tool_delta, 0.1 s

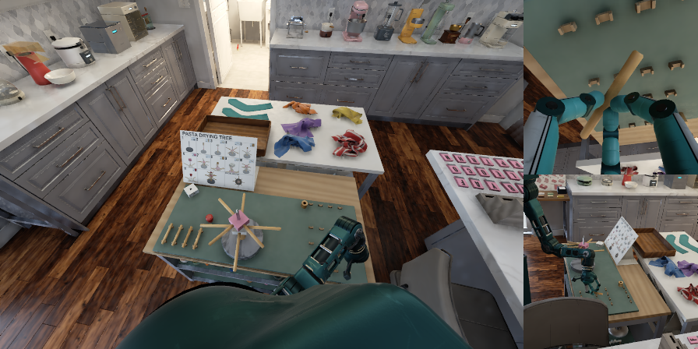R 330 785 268, 11 94 33, -61 -20 77, 6, tips 0 -18 152, 7 4 148, -7 4 148. Base. Head -35 50. Camera 896, 0 77 64, 100 0 0

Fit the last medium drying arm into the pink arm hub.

R503521490494488528494t500516492i490494493m511494493 B500500500
